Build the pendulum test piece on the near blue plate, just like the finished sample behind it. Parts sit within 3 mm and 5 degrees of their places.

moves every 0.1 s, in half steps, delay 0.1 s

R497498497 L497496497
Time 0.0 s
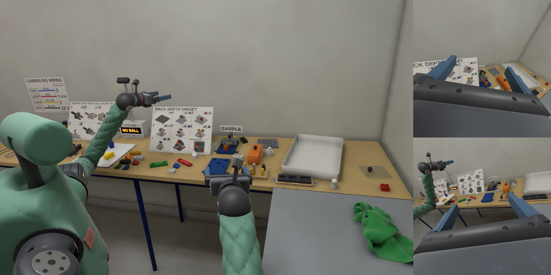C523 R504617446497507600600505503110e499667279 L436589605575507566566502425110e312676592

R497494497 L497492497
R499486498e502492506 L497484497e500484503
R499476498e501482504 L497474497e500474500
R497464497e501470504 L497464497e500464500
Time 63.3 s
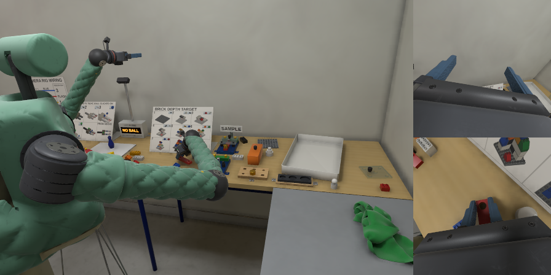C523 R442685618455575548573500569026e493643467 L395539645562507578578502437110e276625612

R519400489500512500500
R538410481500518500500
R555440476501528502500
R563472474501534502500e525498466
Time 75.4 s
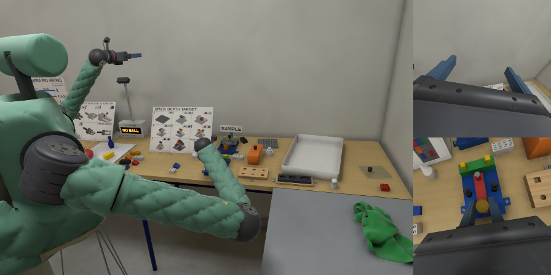C523 R494680574519575563596500471029e512649417 L395539645562507578578502437110e276626612

R497506499
R499508498e499500510
R498508496
R500506496
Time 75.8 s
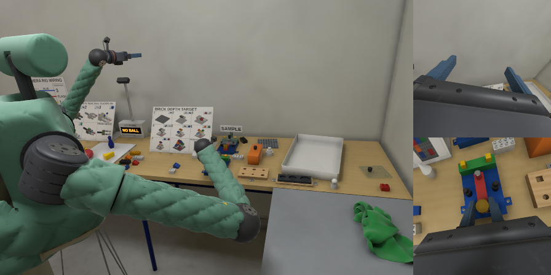C523 R494681574519575563596500471029e512650417 L395539645562507578578502437110e276626612

R498508496
R501508497
R501508497
hold
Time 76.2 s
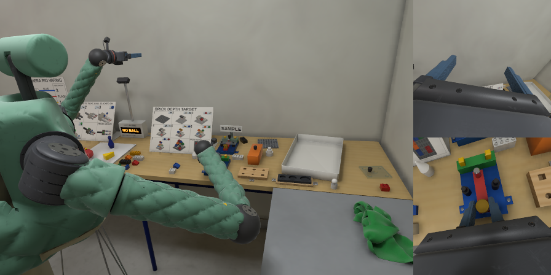C523 R494684574519575563596500471029e511651416 L395539645562507578578502437110e276626612

hold
R499498498500500500515
R499498498500500500512
hold
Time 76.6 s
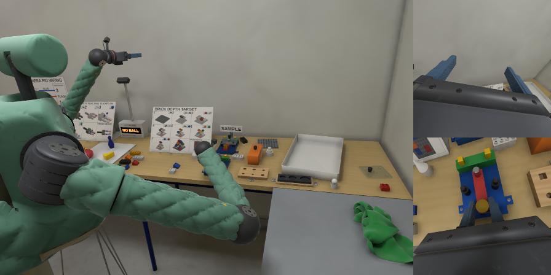C523 R494684574519575563596500471043e511651416 L395539645562507578578502437110e276626612

hold
R500492496
R497472490
R494448481
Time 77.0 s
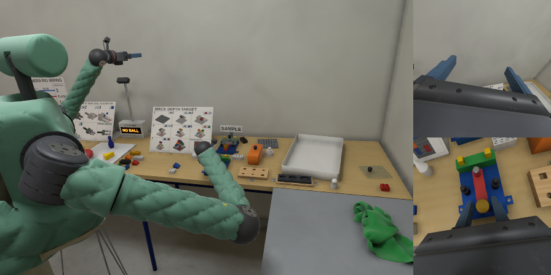C523 R494684574519575563596500471041e512650416 L395539645562507578578502437110e276626612

R489426467
R486414453e523464483
R482414439e525462470
R479420429
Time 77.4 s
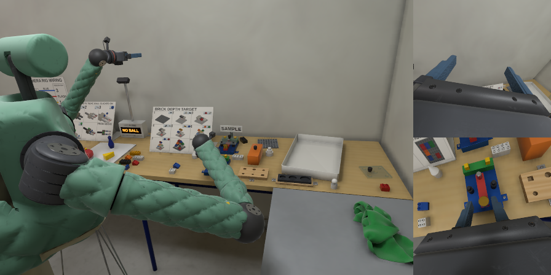C523 R492668566520575563596500471041e517643410 L395539645562507578578502437110e276626612

R476426424
R477426426
R476426424
R476426424
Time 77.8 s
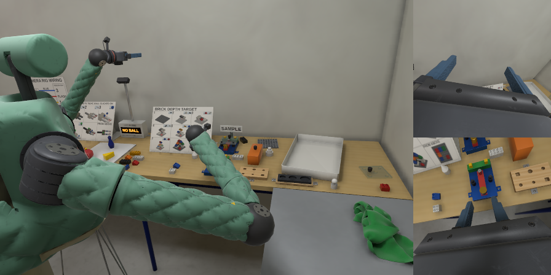C523 R487652551520575563596500471041e520638399 L395539645562507578578502437110e276626612

R478428427e516462464
R479434434
R483448445
R488464461
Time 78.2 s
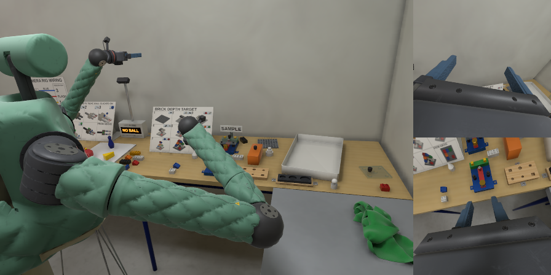C523 R482638536520575564596500471041e523631391 L395539645562507578578502437110e276626612

R494478481
hold
hold
R500498496
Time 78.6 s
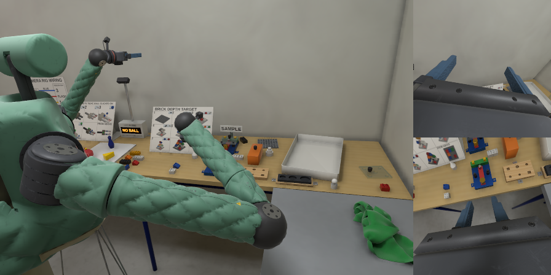C523 R481634533519575563596500471041e524629390 L395539645562507578578502437110e276626612

hold
B503499494
B509497483
B515494471
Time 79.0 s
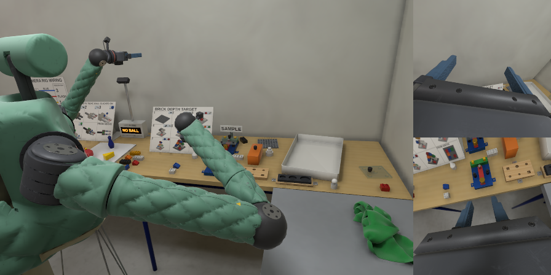C523 R483634531520575563595500469041e524629385 L398539645563507577577502436110e282626614

B520490460
B524487451
R499496496500500500500 B529485441
B533484432
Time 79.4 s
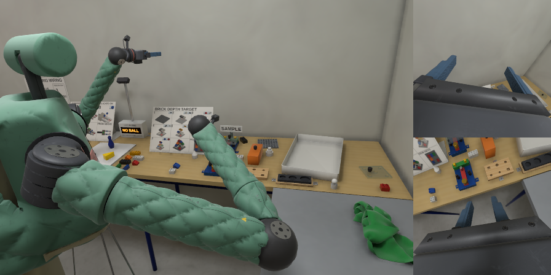C523 R506635513528575560590500457041e526629360 L437539637573507568568502427110e320625623

B535482428
B537481424
B538480422
B538480423
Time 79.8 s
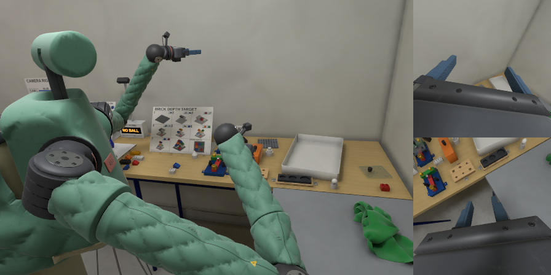C523 R535634478541575552579500438041e523629324 L495539614586507550550502414110e379625625

B537481424
B534483429
B531484436
B528486444
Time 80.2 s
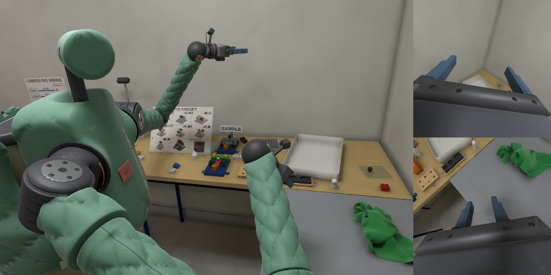C523 R557634436551575542563500423041e512629291 L548539578595507530530502405110e435626615

B523489454
B518491464
B511494477
B505497488
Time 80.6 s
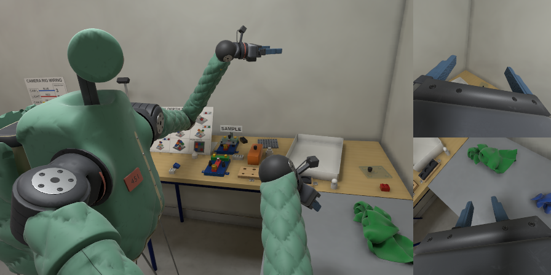C523 R565634411556575535553500415041e503629275 L574539553598507518518502402110e462627605

hold
hold
hold
hold
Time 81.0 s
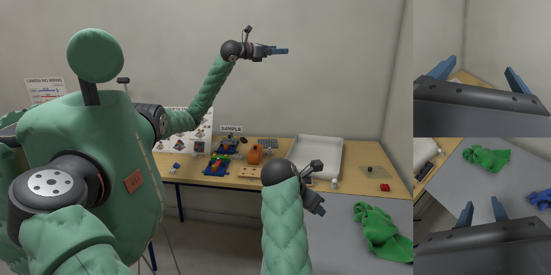C523 R565634409556575534552500415041e503629274 L575539551598507517517502401110e464626604

hold
hold
hold
hold
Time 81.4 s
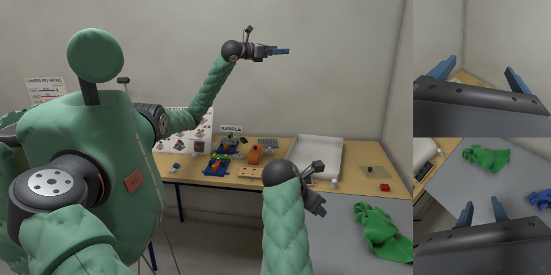C523 R565634408556575534552500415041e502629274 L576539550598507517517502401110e464626604

hold
hold
L499498497
L502500501
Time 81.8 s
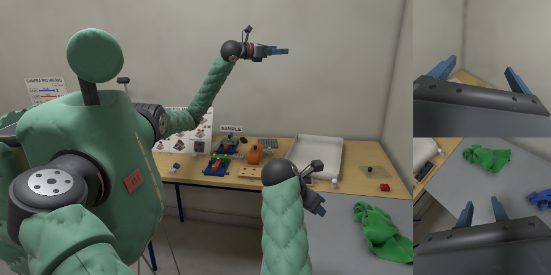C523 R565634409556575534552500415041e503629274 L575539550598507517517502401110e463626604

L507504505497498503500
L513510511492498504500e508502496
L520514516490498503500e511510493
L527522518490498505500e511512493
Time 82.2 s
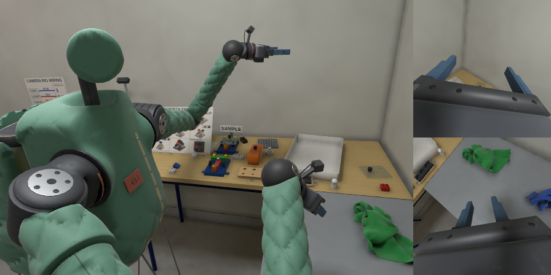C523 R565634409556575534552500415041e503629274 L578541552598510518518498402110e465627603

L533526520489496507500e513510494
L538534524487496508500e516514491
L542540526484496509500e517516489
L547548528483494511500e519516488
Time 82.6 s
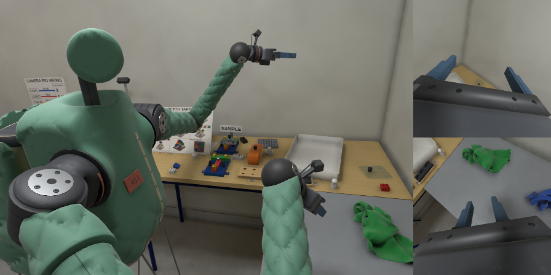C523 R565634409556575534552500415041e503629274 L586548558597517519521490403110e468631601

L556554528481494510500e524516485
L559562525481492512500e526518486
L563570525480492514500e532520482
L567574522480492514500e533520480
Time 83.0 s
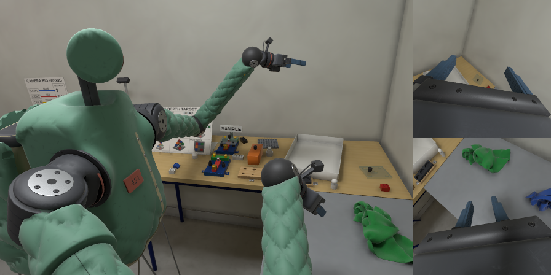C523 R565634409556575534552500415041e503629274 L600561564594528521527479406110e473635598

L570584517478492515500e538522477
L571590510478492515500e540520476
L574596507479492518500e544520473
L576600502481492519500e549516471
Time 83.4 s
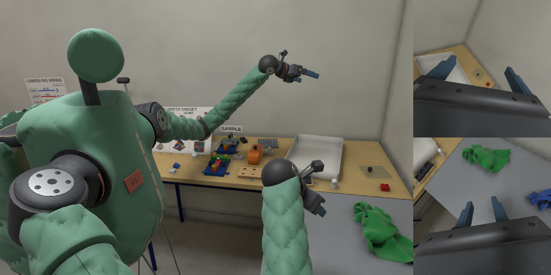C523 R565634409556575534552500415041e503629274 L616581568588543520536467413110e481640593

L573602492481490519500e551516469
L573606486481490519500
L575610480482490521500
L571608472484490520500e561510460
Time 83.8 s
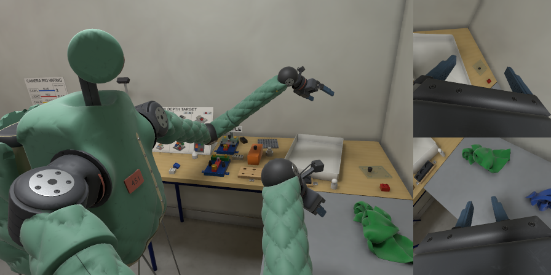C523 R565634409556575534552500415041e503629274 L633605566579558519547461421110e492644586

L567606467487490519500e558506461
L562604463489490519500e562506456
L559602460491490520500e566506453
L559600455493488521500e569502450
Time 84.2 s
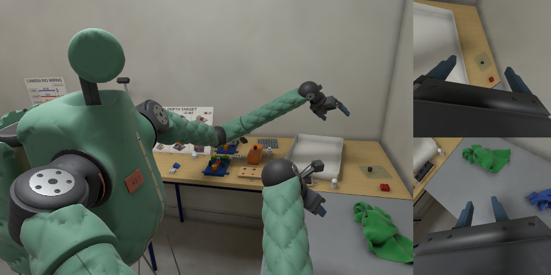C523 R565634409556575534552500415041e503629274 L649629559567572518559462429110e503645578

L552592455495488520500e569498450
L548584455498488518500e566494451
L546580455498490516500e565492449
L540570459501490515500e563490448
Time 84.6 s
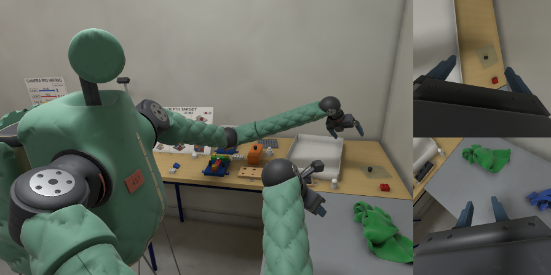C523 R565634409556575534552500415041e503629274 L661651550554581521571470436110e516643570

L537564462503488514500e563486448
L534558465506486513500e563482448
L532548471506488513500e561478448
L528540474507488511500e559478447
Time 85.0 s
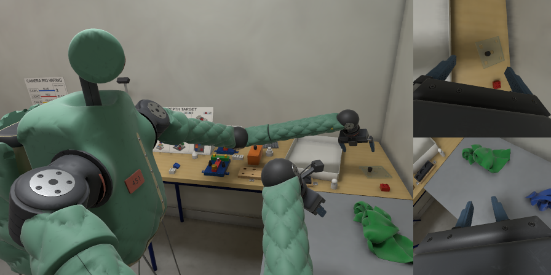C523 R565634409556575534552500415041e503629274 L669665542543586528579480442110e527639561

L526530482509488510500e554476449
L522524485510488508500e552476450
L520516490511488506500e549474452
L519510494511490504500e547474453
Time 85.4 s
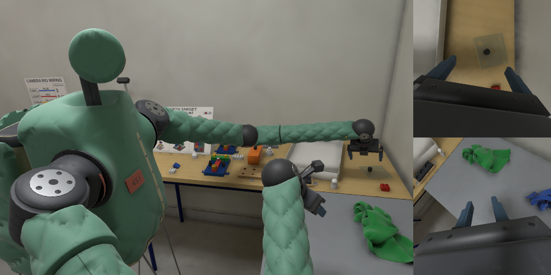C523 R565634409556575534552500415041e503629274 L676673539534586538585489449110e536633554

L516502497511490504500e544474454
L514498503512490502500e541476455
L513494505510490501500e537478456
L511492504508492501500e536480458
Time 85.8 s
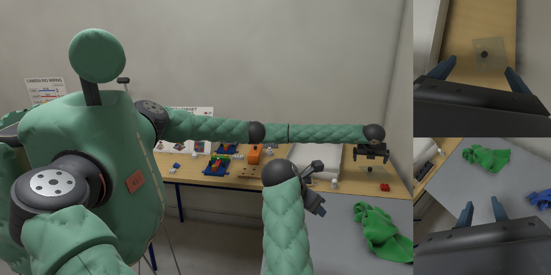C523 R565634409556575534552500415041e503629274 L680675539528583547589496455110e542627548

L509490503508492501500e534480459
L508488507508492501500e531480460
L506488506508494501500e526484463
L505488504507496498500e523490466
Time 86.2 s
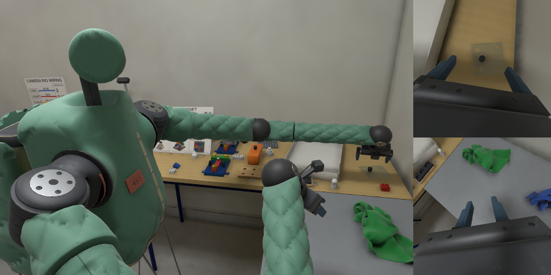C523 R565634409556575534552500415041e503629274 L682673541524581554592499460110e546623545

L503490503
L501490503503498499500
L498494499502498501500
hold
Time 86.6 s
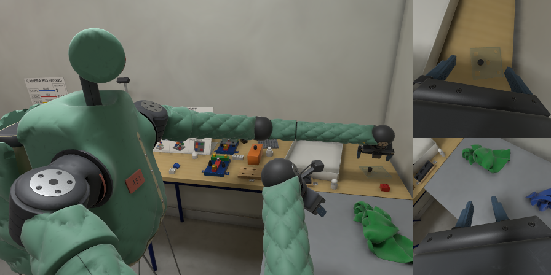C523 R565634409556575534552500415041e503629274 L684672542524579557592500462110e548622544

hold
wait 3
L496492499
L494490498
hold
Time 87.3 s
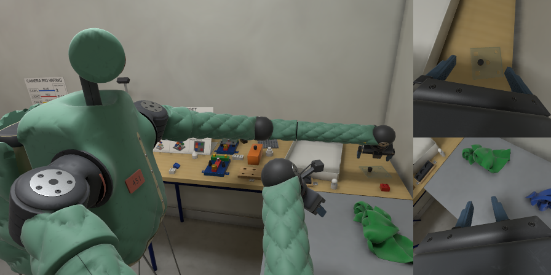C523 R565634409556575534552500415041e503629274 L683672542523579557593500462110e547621544

hold
L496498499500500500460
L501514504500500500460e516496474
L504534512501500498460e519496471
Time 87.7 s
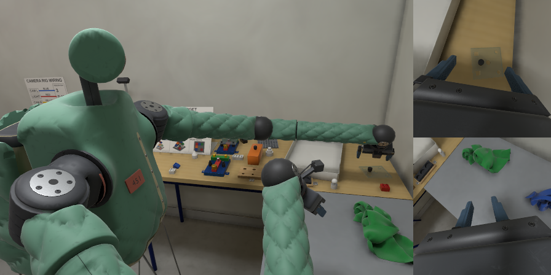C523 R565634409556575534552500415041e503629274 L683673542523579557593500462095e548621544

L507544517501500498460e519504464
L507550517500500500467
L503542514
L500534511
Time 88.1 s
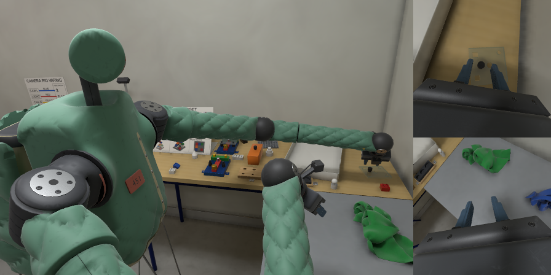C523 R565634409556575534552500415041e503629274 L685684546523579557593500462041e549622541

L501526509
L500520506
L497510503
hold
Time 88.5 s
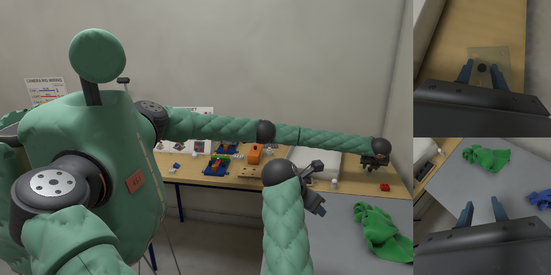C523 R565634409556575534552500415041e503629274 L686690548523579557593500462041e549624539

hold
hold
L498494499500500500460
hold
hold
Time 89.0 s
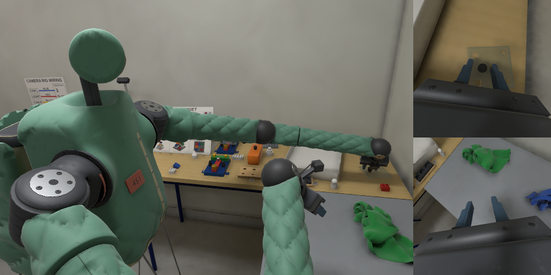C523 R565634409556575534552500415041e503629274 L686690548523579557593500462026e549624539

L496496499
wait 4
L496468499
L496438499
L494410500501502498500
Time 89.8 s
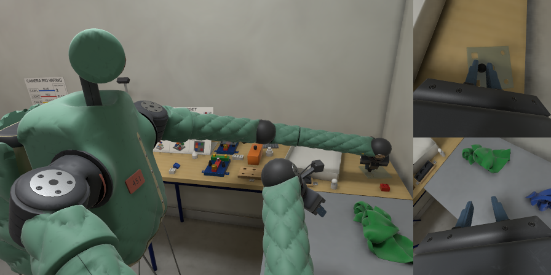C523 R565634409556575534552500415041e503629274 L686686548523579557593500462019e549622541

L483398500501504498500
L457406512500512500500
L429430519500520500500
L409462529500524500500
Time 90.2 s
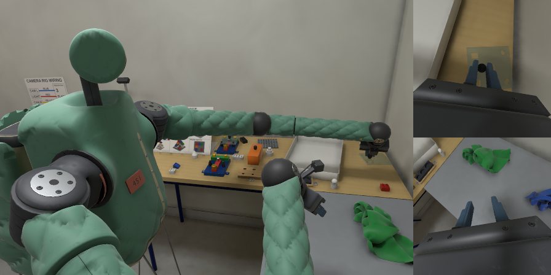C523 R565634409556575535552500415041e503629274 L680667549527578556590500456019e540616558

L400482530498526499500
L396494531497528501500
L394496530499530502500
L394496528500530500500
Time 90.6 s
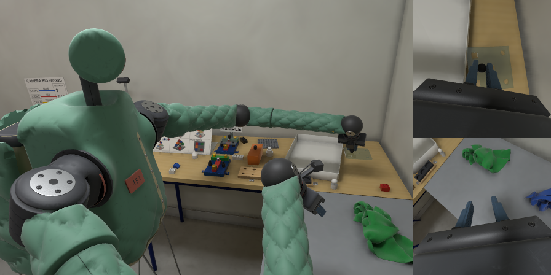C523 R565634409556575534552500415041e503629274 L659664555538579549579500439019e519612582

L394496530500528500500
L392496529499528502500
L394496528499530502500
L394496528500530500500
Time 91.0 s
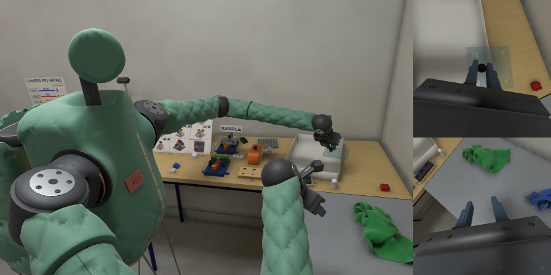C523 R565634409556575534552500415041e502629274 L637664562547579540565500424019e496602599

L394496528498530499500
L394496528498528499500
L394496528500528500500
L392496529499530502500
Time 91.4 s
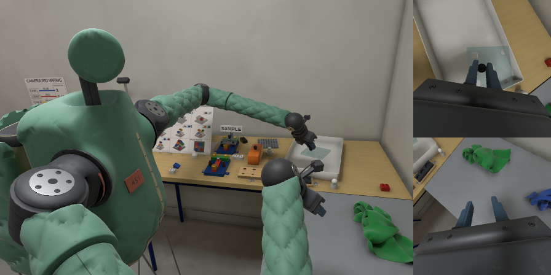C523 R565634409556575534552500415041e502629274 L615664568555578529547500412019e472585609

L394496528499530502500
L392494529500530500500e405422515
L392496529500528500500
L394496528498528499500
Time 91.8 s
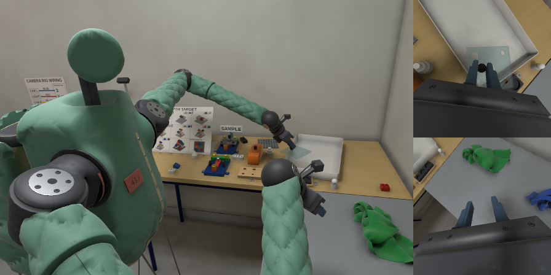C523 R565634409556575534552500415041e502629274 L592663574560578517526501403019e451566613

L393498527499528502500
L393496527500530500500
L390496529500530500500
L390494529500530500500
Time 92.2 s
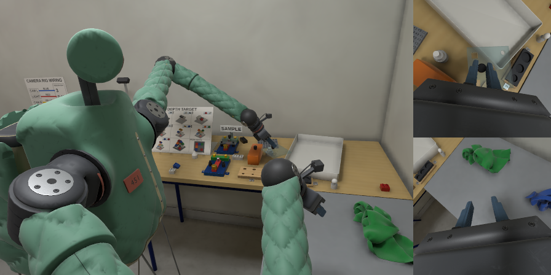C523 R565634409556575534552500415041e502629274 L569663580562578504505501400019e433547610

L391494527500530500500
L400496526498528499500
L409496523498524499500
L411498523500524500500
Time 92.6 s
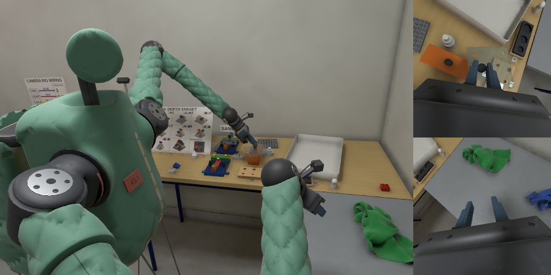C523 R565634409556575534552500415041e502629274 L547663586561578490484500401019e427526602

L412496522500524500500
L409496523499524502500
L405496523499524502500
L392496527500528500500
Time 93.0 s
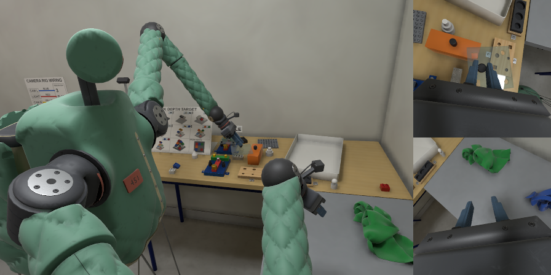C523 R565634409556575534552500415041e502629274 L529663591558579480468500405019e435508593

L391496527500528500500
L399498526500526500500e519482488
L420514520500520500500e511508504
L447534513500514500500e512530521
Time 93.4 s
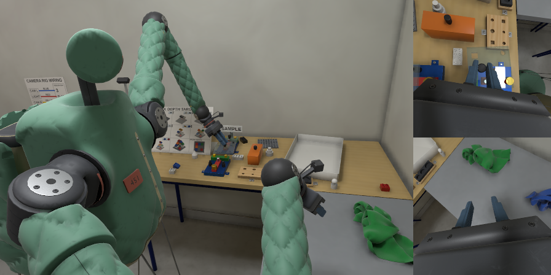C523 R565634409556575534552500415041e502629274 L507663597554578469450500413019e437503590

L475542506e513540528
L490538503e510538525
L496526499e508530518
L497514497e508522513
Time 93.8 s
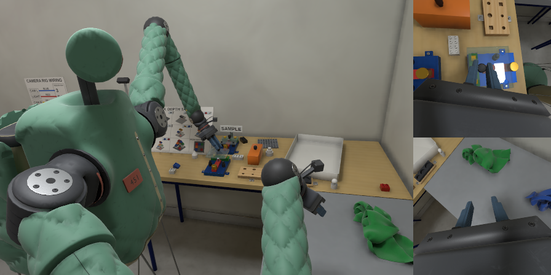C523 R565635409556575534552500415041e502629274 L503672598552578467446500416019e437510594

L497508497e509516512
L498508499500502500500e509518510
Le511514506
L498498499500500500500
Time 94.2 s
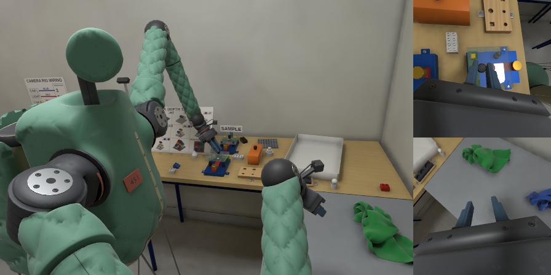C523 R565634409556575534552500415041e502629274 L503675598552579466446500416019e437513595

hold
hold
L498496499
L502498501
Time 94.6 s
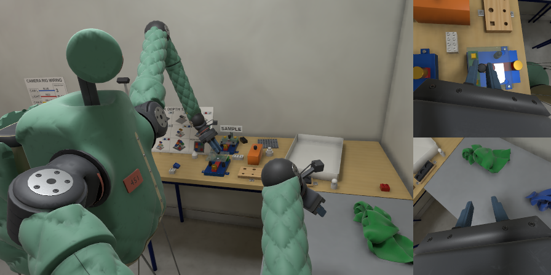C523 R565634409556575534552500415041e502629274 L503675598552579467446500416019e437512595

L504500499
L503504499
L498506499
L496506499
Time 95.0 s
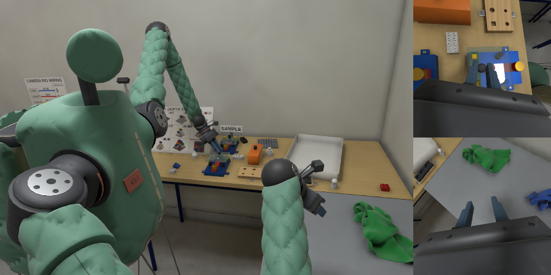C523 R565634409556575534552500415041e502629274 L503676599552579467446500416019e438514596

L499504497
L499504497
L498506499
L496506499
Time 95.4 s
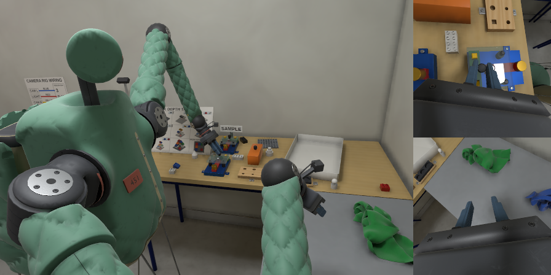C523 R565634409556575534552500415041e502629274 L504678598552579467446500416019e438516597

L496506499
hold
hold
L499496497
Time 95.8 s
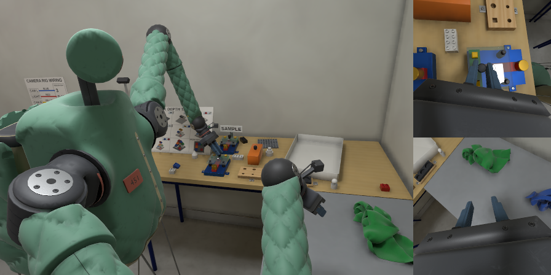C523 R565634409556575534552500415041e502629274 L503679599552579467446500416019e438517598

hold
hold
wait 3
L498496499500500500515
L498496499500500500513
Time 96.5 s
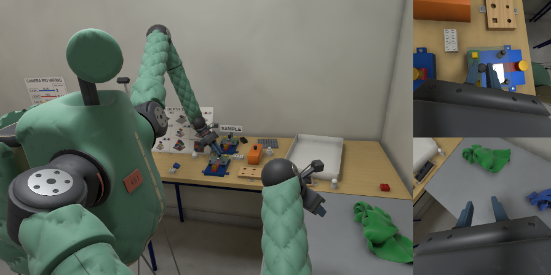C523 R565634409556575534552500415041e502629274 L504679598552579467446500416019e438516598

hold
hold
L496488499
L490470503
